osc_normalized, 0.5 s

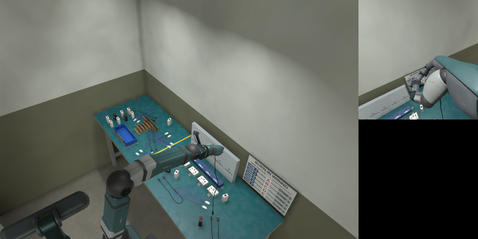R 58 -619 642, 51 -56 -65, -76 -65 -4, 5, tips 16 31 109, 18 56 111, 6 45 62. Base. Camera -499 145 1617, 56 -51 -65, -67 -74 1

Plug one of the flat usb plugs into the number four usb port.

[-0.006, 0.000, 0.000, 0.000, 0.000, 0.000, 1.00, 0.000, 0.000, 0.000, 0.000, 0.000, 0.000, 0.000, 0.000, 0.000, 0.544, -0.021, -0.123]
